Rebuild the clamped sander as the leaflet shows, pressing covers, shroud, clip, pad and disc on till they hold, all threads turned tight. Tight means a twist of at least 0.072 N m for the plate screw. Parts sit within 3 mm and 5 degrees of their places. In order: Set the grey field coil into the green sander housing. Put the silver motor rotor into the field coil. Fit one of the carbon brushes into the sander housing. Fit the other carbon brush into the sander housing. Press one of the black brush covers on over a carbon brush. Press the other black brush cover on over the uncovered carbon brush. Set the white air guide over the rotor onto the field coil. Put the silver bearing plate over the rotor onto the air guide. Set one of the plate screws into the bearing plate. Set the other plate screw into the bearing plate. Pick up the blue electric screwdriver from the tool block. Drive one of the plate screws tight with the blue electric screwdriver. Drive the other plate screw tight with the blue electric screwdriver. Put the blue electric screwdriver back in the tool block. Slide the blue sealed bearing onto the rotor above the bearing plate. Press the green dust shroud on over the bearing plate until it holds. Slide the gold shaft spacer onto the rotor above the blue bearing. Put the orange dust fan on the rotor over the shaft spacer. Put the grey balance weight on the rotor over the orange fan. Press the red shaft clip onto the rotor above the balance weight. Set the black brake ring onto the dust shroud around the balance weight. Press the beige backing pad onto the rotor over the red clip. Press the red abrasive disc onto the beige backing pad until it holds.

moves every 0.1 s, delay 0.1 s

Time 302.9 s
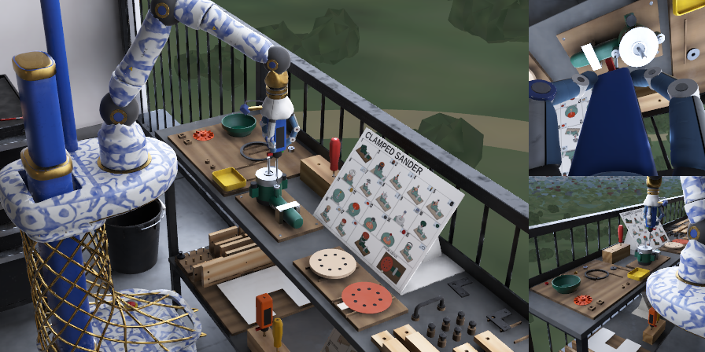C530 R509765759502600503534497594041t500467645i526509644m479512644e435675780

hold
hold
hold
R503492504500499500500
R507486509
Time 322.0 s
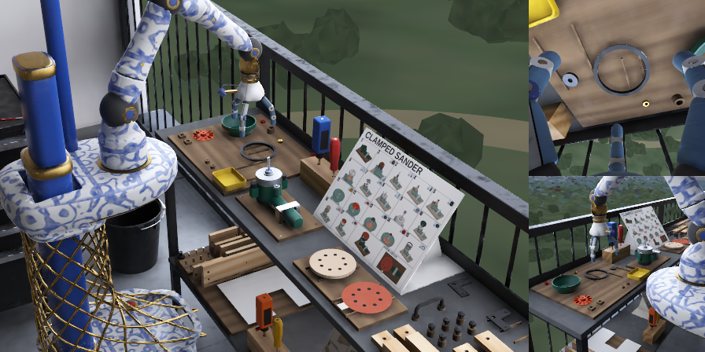C530 R487791842499600499531501595135t500424647i566538647m435538647e431680811

R489512553
R489512553
R488512553
R488512551
R491510543
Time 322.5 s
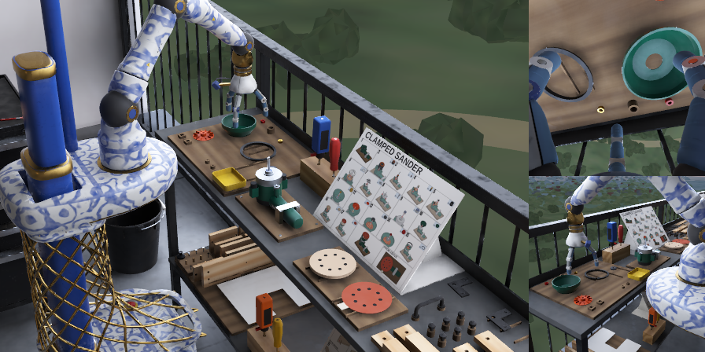C530 R480797870499600500531501595135t500424647i565538647m435538647e432689826

R493507532
R496503518
hold
hold
hold
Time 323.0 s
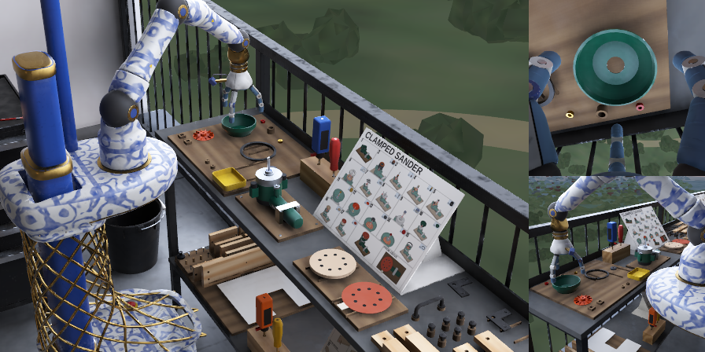C530 R477801885499600500531500595135t500424647i566538647m435538647e432695833

R500500500
R500502500
R499512498
R498523497501500500500e502508507
R499525498
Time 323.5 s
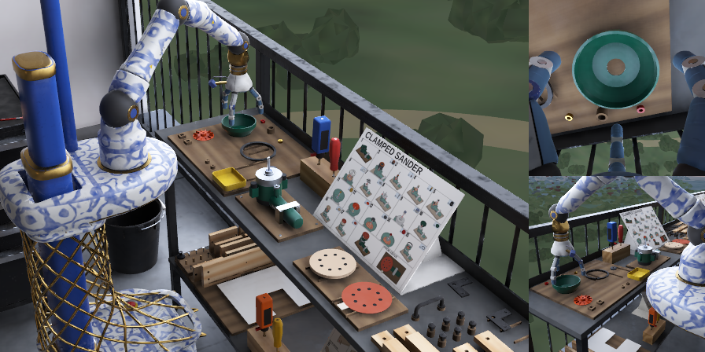C530 R477804884499600500531500595135t500424647i566538647m435538647e432696834

R500519499
R501510499
hold
R500500500
hold
Rt500503500i498499500m502499500
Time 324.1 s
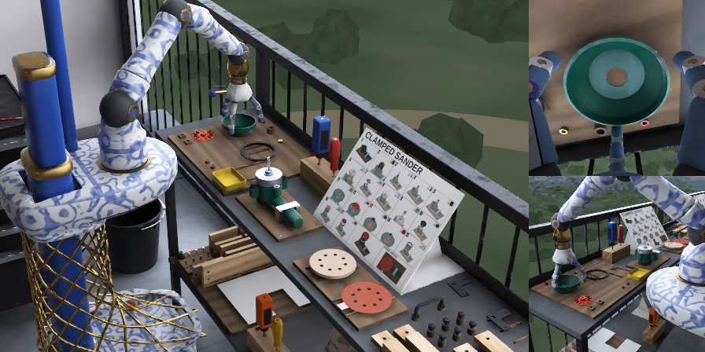C530 R477811884499600501531499595135t500425647i565538647m435538647e433699836

Rt500505500i496498500m504498500
Rt500505500m504498500
Ri497498500m504498500
Rt500502500i497498500m503498500
Ri497498500m503498500
Rt500502500i497498500m503498500
Rt500503500i496498500m504498500
Rt500503500i496498500m504498500
Rt500503500i496498500m504498500
Rt500501500
Rt500507501i490494501m510494501
Rt500513501i483490501m517490501
Rt500515501i481489501m519489501
hold
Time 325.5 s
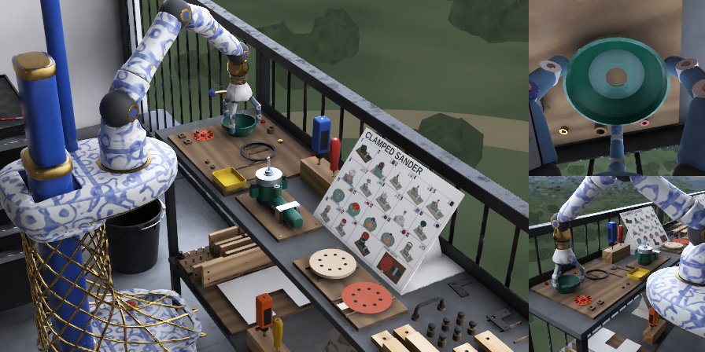C530 R477811884499600501531499595113t500434647i556532647m445532647e433699836

hold
R500491495
R502483488
R505478475
R507478464
R509477455
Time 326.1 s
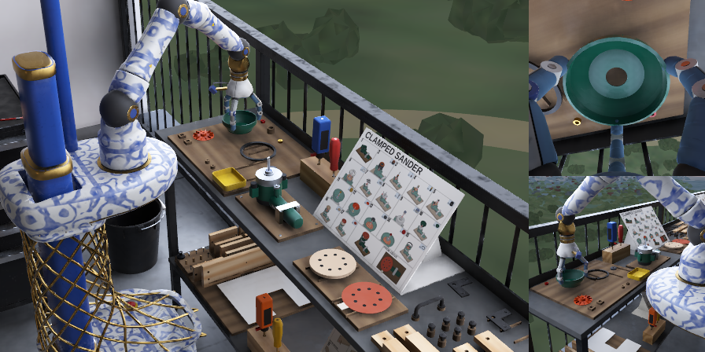C530 R478804877500600501531499595113t500434647i556532647m445532647e433694832

R509477450
R510477447
R510478447
R510478447
R510478447
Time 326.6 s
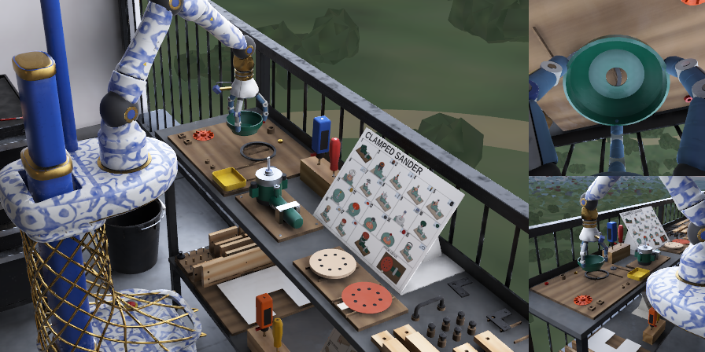C530 R483792850500600502531498595113t500434647i556532647m445532647e431682815

R510478447
R510478447
R510478448
R510478448
R511479447
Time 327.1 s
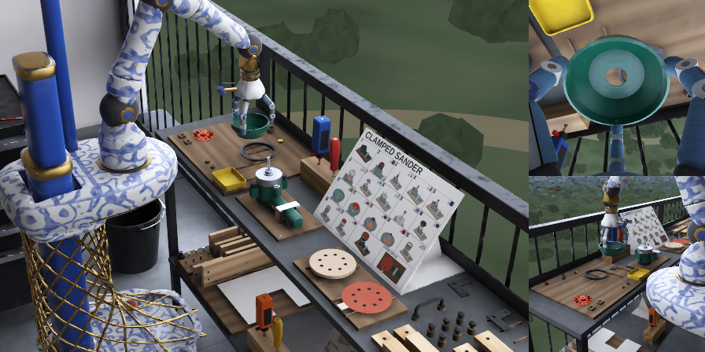C530 R489781823500600502531498595113t500434647i556532647m445532647e426674799

R511479447
R512480447
R513481447
R514483447
R515485447
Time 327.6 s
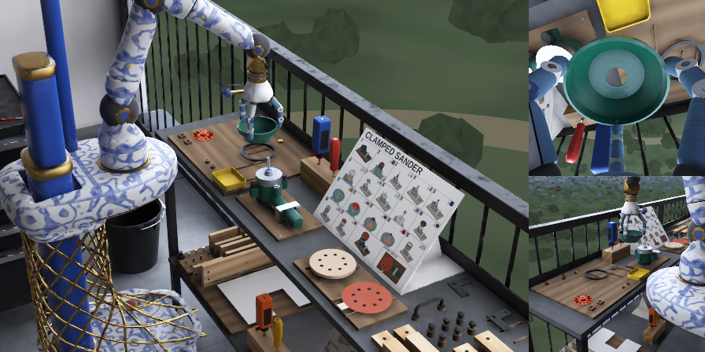C530 R495771795500600502531498595113t500434647i556532647m445532647e423671789

R517488447
R518494449e518506495
R513508462
R507522479
R503528492500500500500
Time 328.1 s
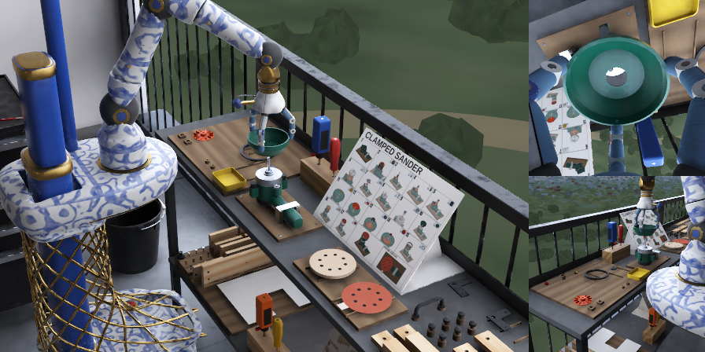C530 R503769771500600502531498595113t500434647i556532647m445532647e430673785

R501527498i483488501m517489500
R499525500
R499521501
R500513501
hold
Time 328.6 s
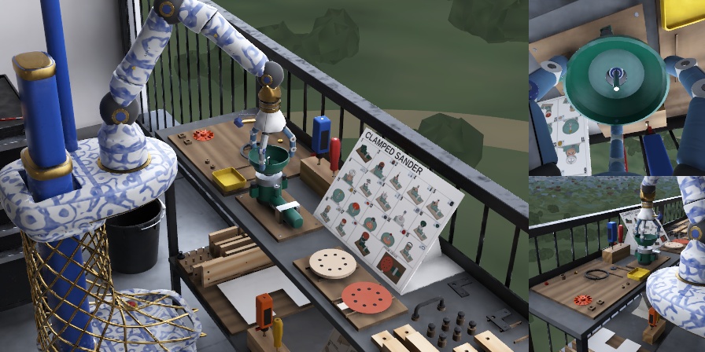C530 R503783770499600502530498595113t500434647i556531647m445532647e437676785

R500500500
hold
R500500500
R500503500499500500500
R500506500
R500506500499500501500
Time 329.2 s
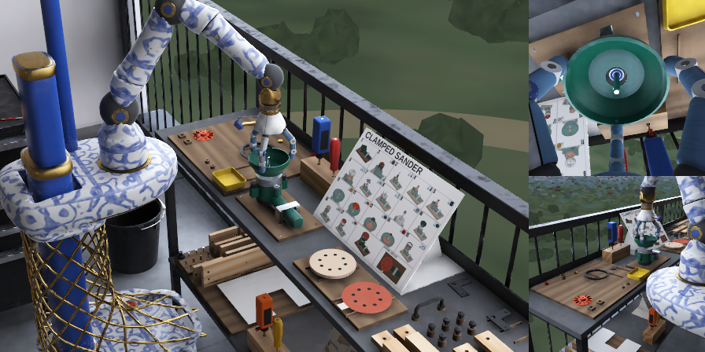C530 R503784770500600501531499595113t500434647i556531647m445532647e438677785

R500505500
R500505500
R500505500
hold
hold
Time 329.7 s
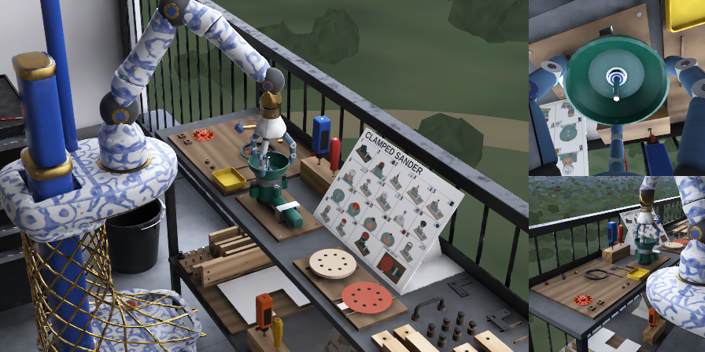C530 R504787770499600501531500595113t500434647i556531647m445531647e440678786

Ri482490501
hold
R500501500t500518501i477487500m520486500
R500505500t500528499i465480496m533479496
R500508500t500530499i463479495m535478495
R500512500i463478495
R500514500
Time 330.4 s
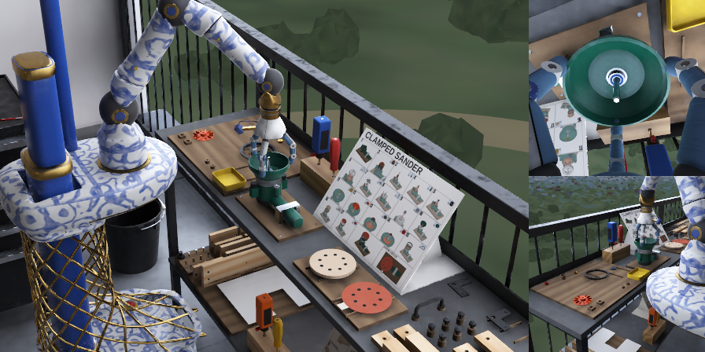C530 R503787770499600501530500595112t500434647i555532647m446531647e440678786

R500514500i463479495m537479495
hold
R500510500
R500506500
R500501500
R500497500
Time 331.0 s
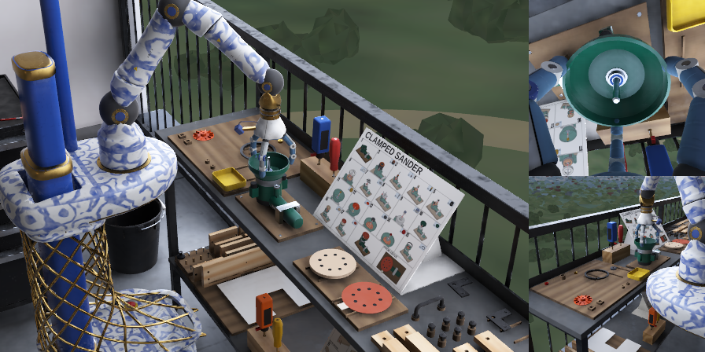C530 R503788770499600500531500595112t500434647i556531646m446531646e440678786

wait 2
Rt500522500i471484498m528484498
Rt500508501i490495501m510495501
Rt500499500i501500500m499500500
R500498500t500499500i501501500m499500500
Rt500498500i501501500m499501500
Rt500498500i501501500m499501500
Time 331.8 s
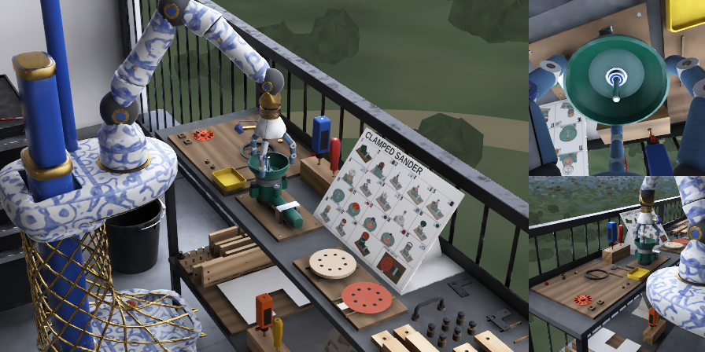C530 R504787770499600501531500595117t500432647i558532646m444532647e440678786

Rt500495500i504502500m495503500
Rt500494500i507504500m492504500
Rt500496500i505503500m494504500
Rt500499500
Rt500501500
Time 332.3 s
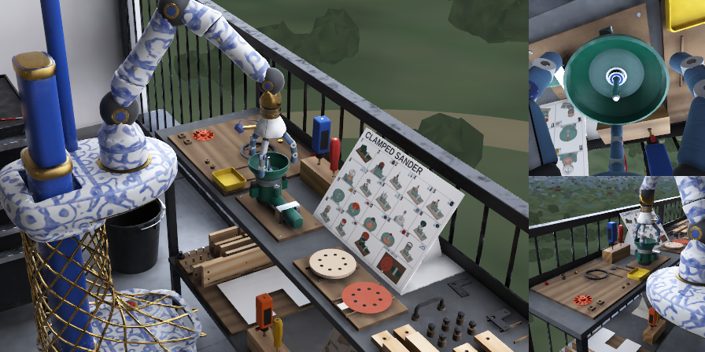C530 R503787770499600501531500595131t500425647i564536647m437536647e440678786

hold
R500499500
R500494500
R500487500
R500480500
R500477500
R500484500
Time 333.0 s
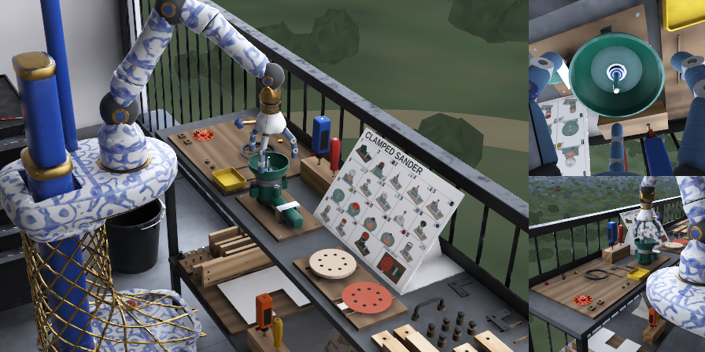C530 R503782770499600501530500595131t500426647i564536647m437537647e437677785

hold
hold
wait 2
Rt500499500i501501500m498501500
Rt500496500i503503500m496502500
Rt500494500i506504500m494503500
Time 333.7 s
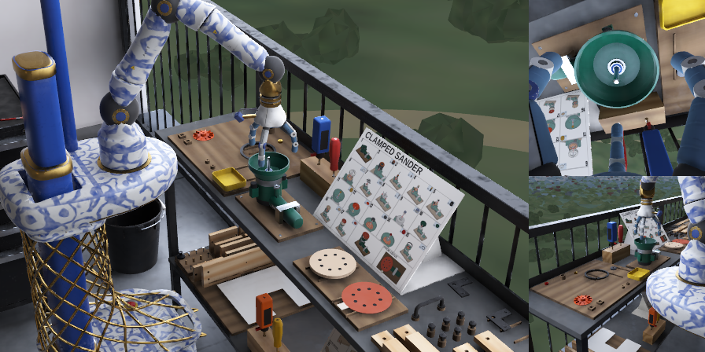C530 R503778770499600501531500595133t500426647i564537647m436538647e435676785

Rt500493500i506504500m494503500
Ri504502500
hold
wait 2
R496495514t500504500i497498500m503498500
R492492529t500509500i492496500m507496500
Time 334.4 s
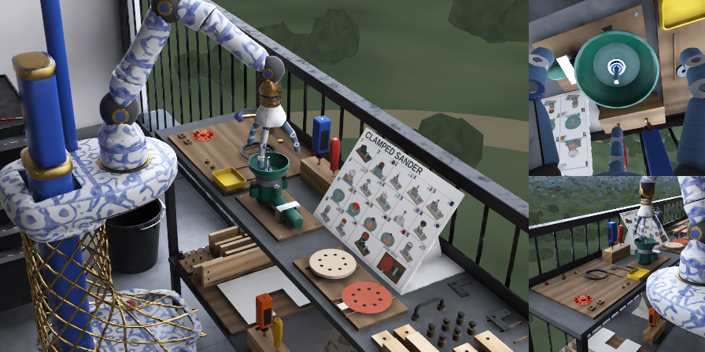C530 R503778770499600501531500595142t500418646i571541646m429541647e435676785

R488496541t500512500i490494500m510494500
R486503547500500500500t500511500i490494500m510494500
R488508551t500508500i490494500m509495500
R491510552t500506500i490494500m509495500
R496513551t500504500i490494500m509495500
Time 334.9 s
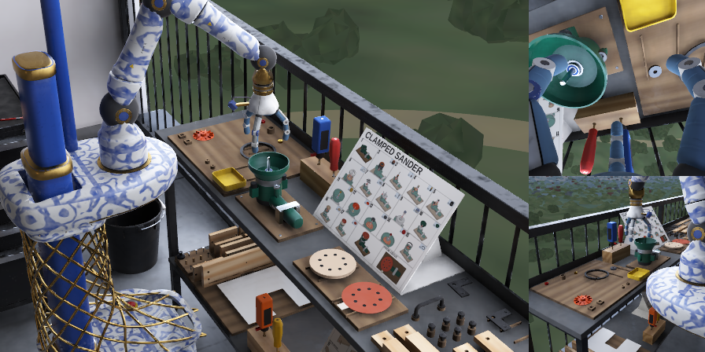C530 R498778791499600500530500595119t500433647i558533647m442534647e429673790

R501516551t500505500i490494500m509495500
R505518551t500507500i490494500m509495500
R507520550t500508500i490494500m510494500
R510520548500500499500t500509500i490494497m510494500e515517528
R511521547t500508500i490494493m510494496e515520529
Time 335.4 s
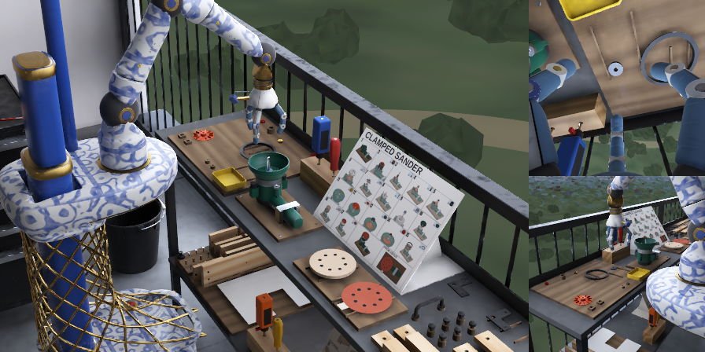C530 R498786818498600500531501595091t500442647i543525647m455526647e434678801

R513522547t500508500i490494489m510494491e517522528
R514523546t500508500i490494489m510494487e518524527
R515523546t500511494i490495492m510495489
R516523546t500512490i491495496m509495494
R516523545t500512488i492495499m509495498
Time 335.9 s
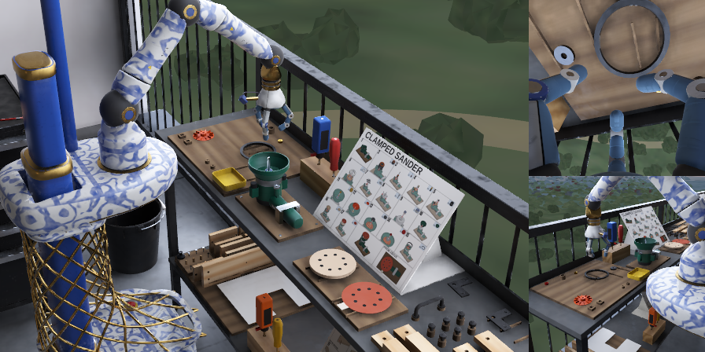C530 R505798842498600499531501595056t500456646i527515634m472516635e444690816

R515522543t500512491i495497500m505497500
R513518536t500509495i496497500m505497500
R510514527t500507498m504497500
R506507514t500505500i498499500
Rt500505500
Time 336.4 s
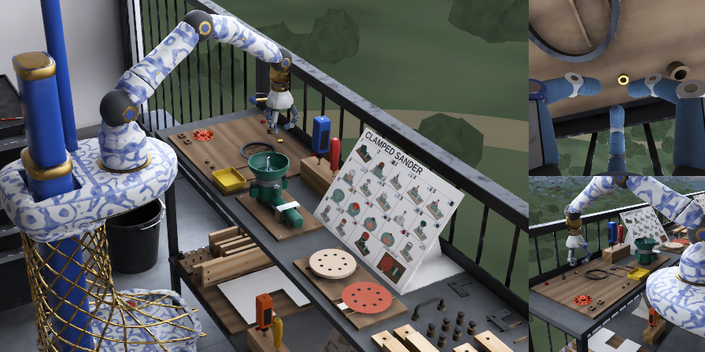C530 R512808863498600499531501595031t500473633i518510633m481511633e451707828

Rt500505500
Rt500504498i497499498m503499498
R500500500t500506497i492495495m508496495
Rt500501499i499499499m501499499
R500505500t500500501i502501501m497501501
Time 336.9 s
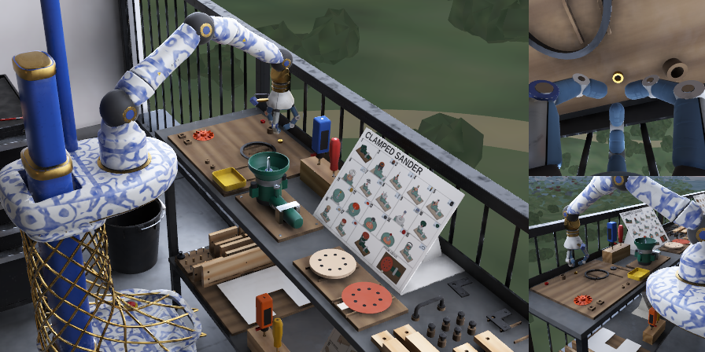C530 R512809864499600500531500595020t500480631i515509631m485509631e451708828

R501514501501500499500
R501521501i503502502m497502502
R501524501
R501522501
R500517500
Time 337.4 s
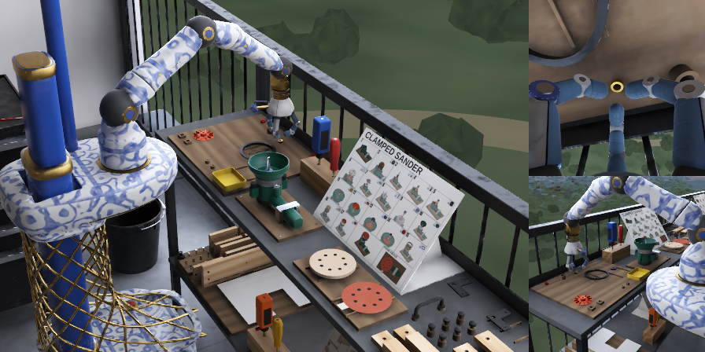C530 R512817864500600501531499595024t500480632i517510632m483510632e453711829

R500510499
hold
hold
Rt500505500i496498500m504498500
hold
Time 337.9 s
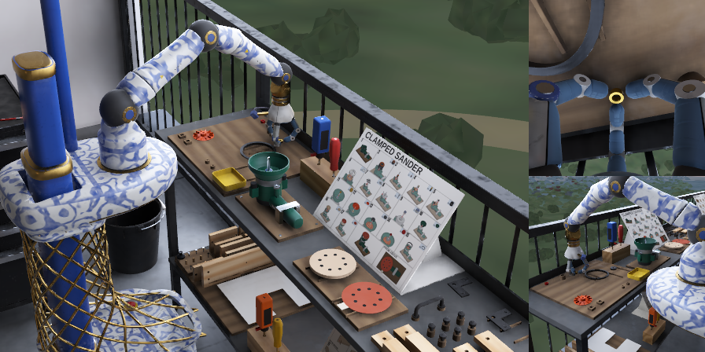C530 R513821864500600501531499595024t500480632i517510632m483510632e454714830

Rt500505500i496498500m504498500
Rt500504500i496498500m504498500
Ri496498501m504498501
Rt500499500i500500501m500499500
Rt500500499i498499498m502498498
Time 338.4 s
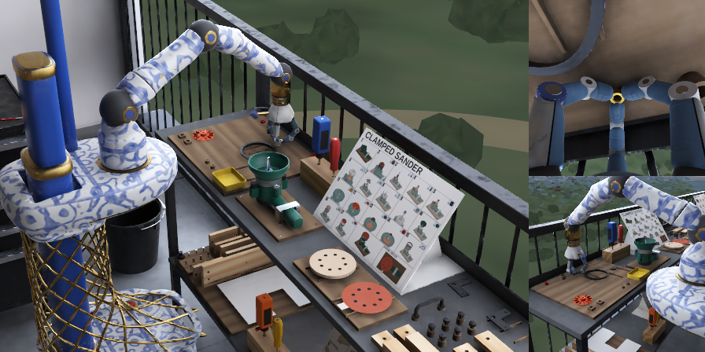C530 R513821864500600501531499595013t500486633i513507633m487507633e454714830

Rt500501498i497499497m503498497
Rt500503499i497498498m504498498
hold
Rm503499499
hold
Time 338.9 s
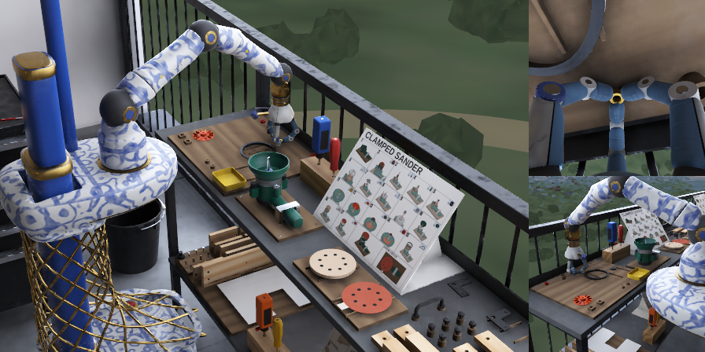C530 R513821864500600501531499595012t500486632i512507632m488507632e454714830

hold
R499494497
R498487494
R497483487
R496483480
R494481470
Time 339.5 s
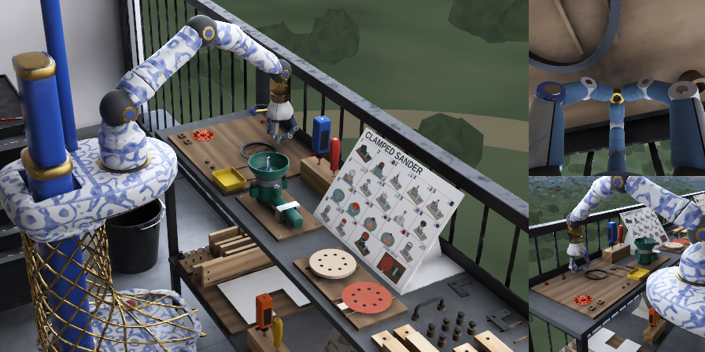C530 R512816860500600501531499595012t500487632i512507632m488507632e453710828

R492478462
R491477457
R491478456e488472478
R491479456e487475478
R491479456e487476477
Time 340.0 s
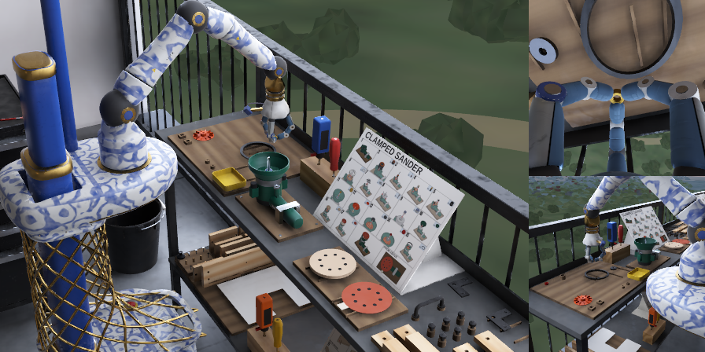C530 R507805840501600501531499595012t500487632i512507632m488507632e448695817

R491479456
R491478456
R492479456
R492479455
R492480456
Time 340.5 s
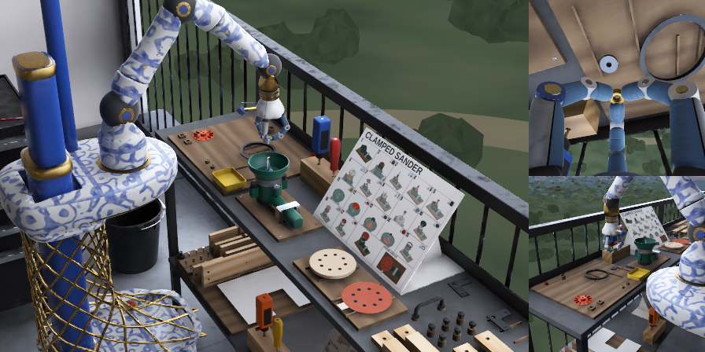C530 R503795817501600501531499595012t500487632i512507632m488507632e441683804

R493480456
R495480454
R496480452
R498482450
R501484450
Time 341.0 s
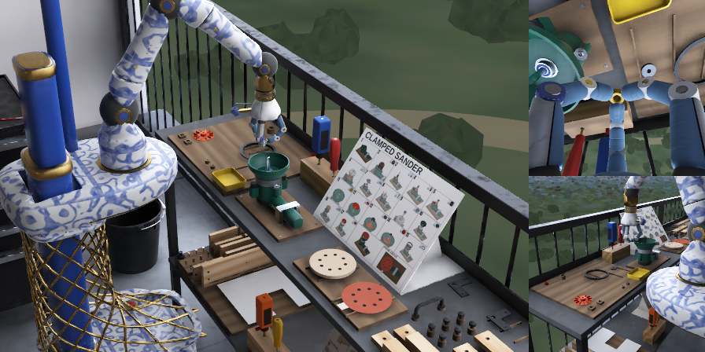C530 R500784793501600501531499595012t500487632i512507632m488507632e434676792

R505487452
R507492457
R506499469
R504504480500500500500
R502504490t500502498m503497498
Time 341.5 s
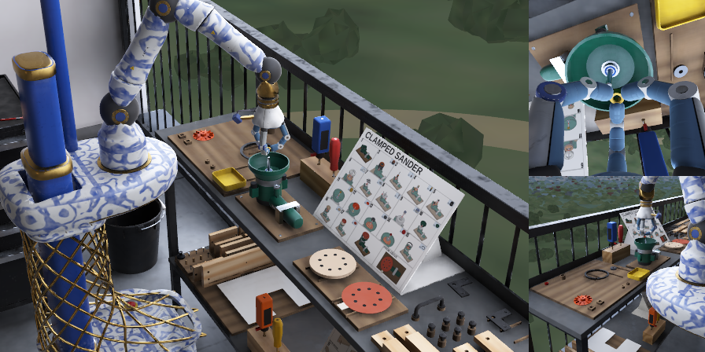C530 R503780772500600501530499595012t500487632i512507632m488507632e434675784

hold
hold
hold
R499505500
R499510500
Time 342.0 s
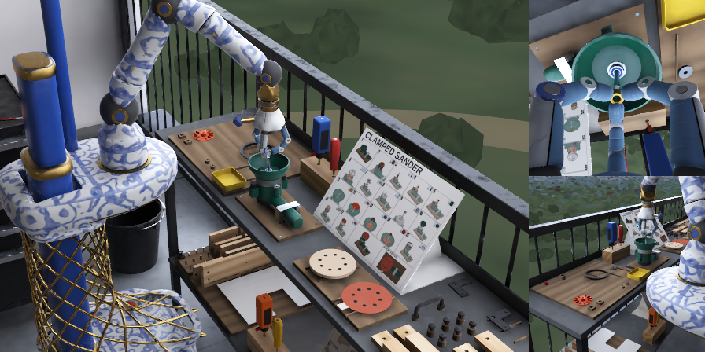C530 R503781770501600501530499595012t500486632i512507632m488507632e435676784

R500512500
R500513500
R500517500
R500520500
R500517500
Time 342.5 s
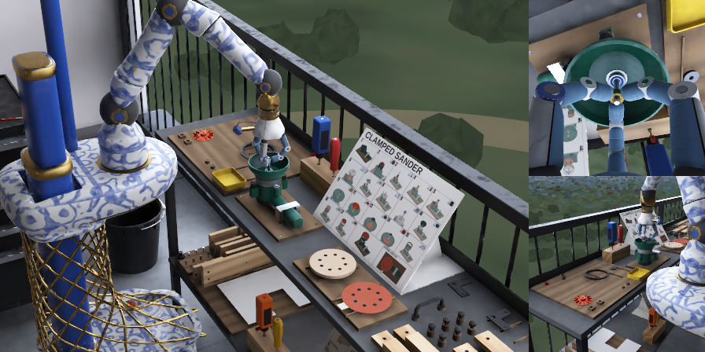C530 R503789770500600501531499595012t500486632i512507632m488507632e439677784

R500511500
R500506500e504503504
hold
hold
hold
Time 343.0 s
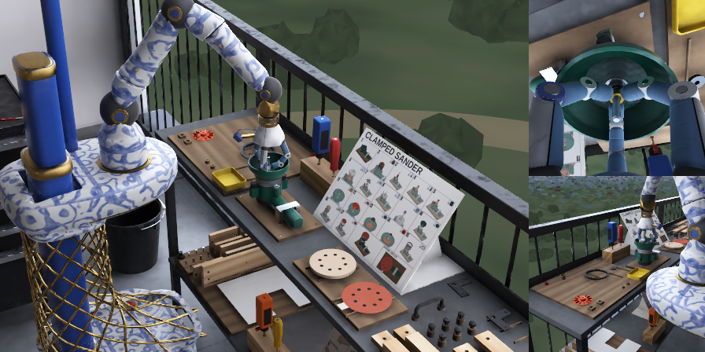C530 R503793770501600501531499595012t500486632i512507632m488507632e442679785

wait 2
Rt500501499i499499499m502499499
Rt500499500i499500500m501500500
Ri501501500m499500500
Rt500498500i502501500m498501500
Rt500498500i502501500m498501500
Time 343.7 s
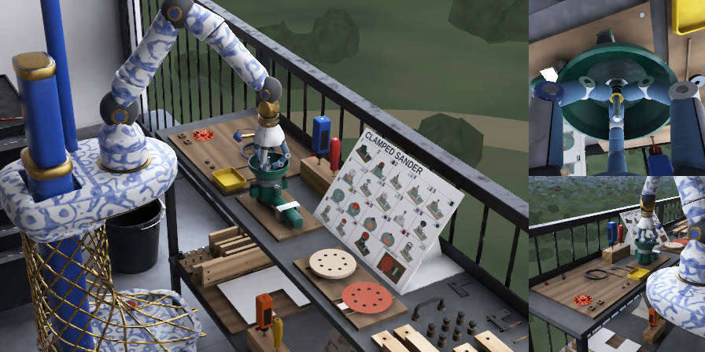C530 R503793770501600501531499595014t500485632i513507632m487507633e442679785

Rt500497500i503501500m497502500
Rt500497500i502502500
Ri502501500
Ri501501500m499501500
hold
R500497500t500499501
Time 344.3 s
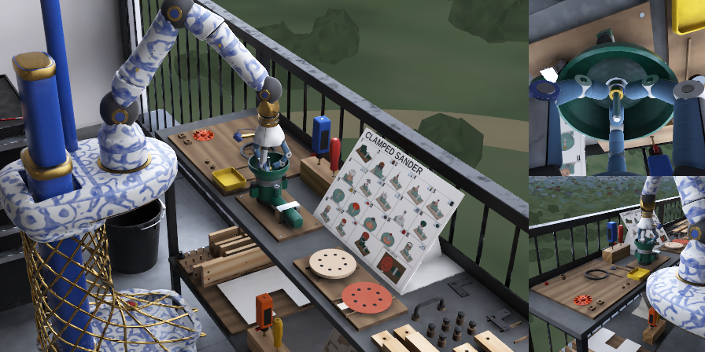C530 R503793770501600501531499595022t500481632i516509632m484509633e442679785

R500492500
R500486500
R500481500
R500477500
R500476500
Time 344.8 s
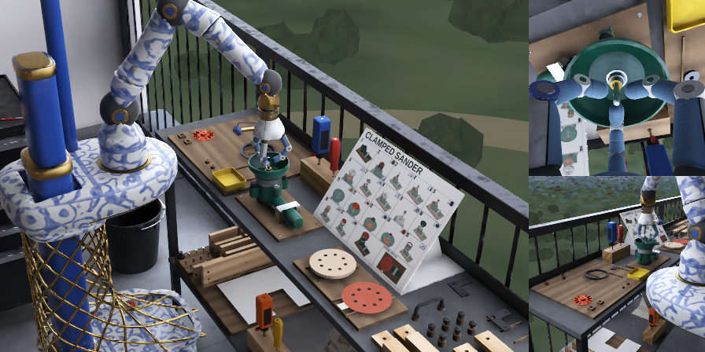C530 R503787770501600501531499595023t500480633i516509632m483509633e439678785

R500481500
R500491500
hold
R500500500
hold
Rt500498502i503502502m498502502
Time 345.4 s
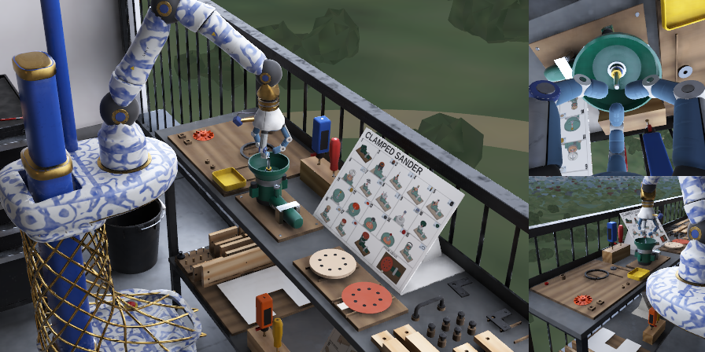C530 R503780770501600501530499595023t500480633i516509632m483509633e435676784

Rt500485511i514508511m486508511
Rt500465516i533519517m467519517
Rt500452512i546527512m453527512
Rt500458504i541524503m459524503
Rt500470498
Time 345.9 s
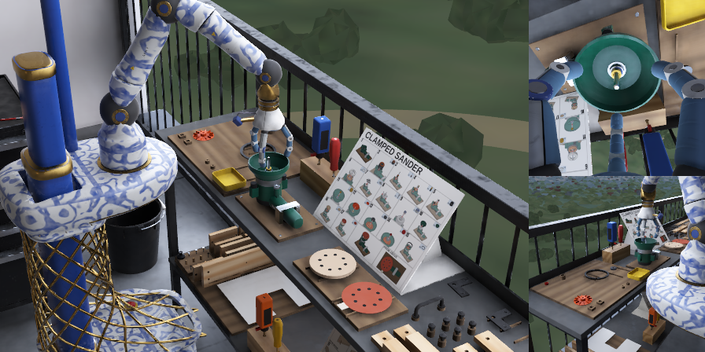C530 R503780770501600501530499595108t500440649i554531650m446531650e435676784

hold
hold
hold
R493495514t500508500i495497500m504497500
R485491529t500513500i490494500m509495500
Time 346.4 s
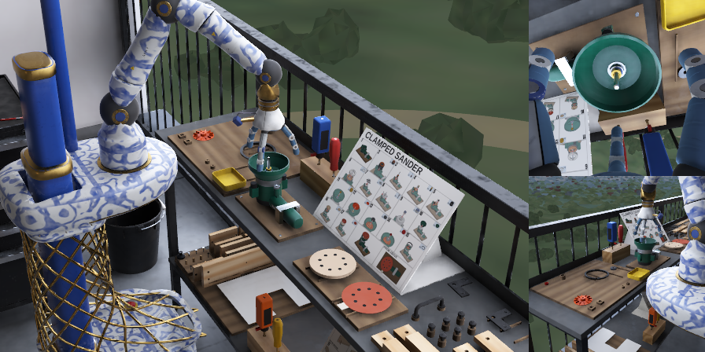C530 R503780770501600501531499595142t500418647i570541646m430541647e435676784

R477494542i490494500m510494500
R474502547t500508499i490494499m509495499
R473506550t500506500i490494500m509495500
R473508551t500505500i490494500m509495500
R474509550500499501500t500505500i489494500m510494500
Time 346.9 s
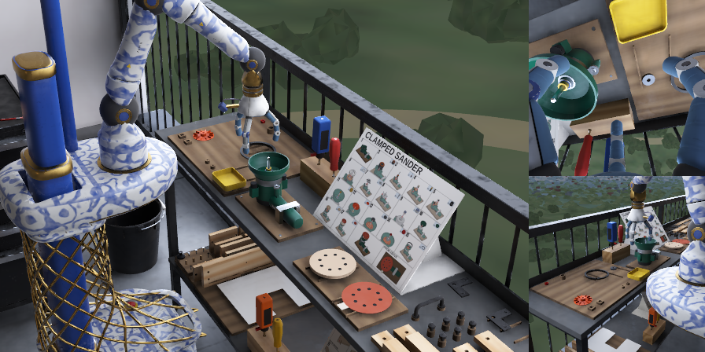C530 R490780793501600501530499595113t500434647i554531646m444532647e424671788

R474511550t500506500i490494500m510495500
R474513550t500507500i496498500m509495500
R474514550501499500500t500508500i496498500m504498500
R474515549t500509500i498499500m503498500
R475516549t500498500i497498500m502499500
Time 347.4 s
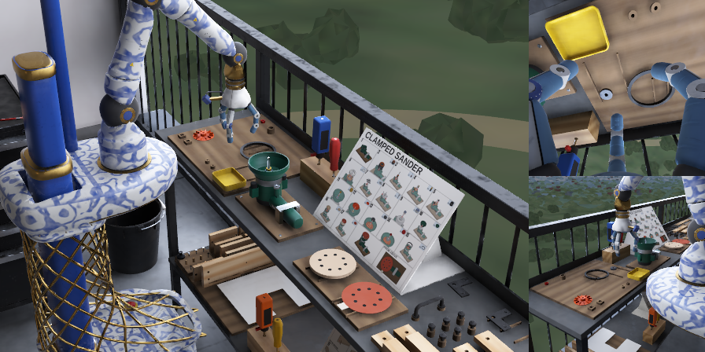C530 R476787819500600500529500596089t500445647i544526647m456526647e420671794

R475518549t500501500i493496500m507495499
R475518549t500501500i500499500m500499500
R475518548500499500500t500505500i501501500
R475518548t500504500m497502500
R475518549e499512532
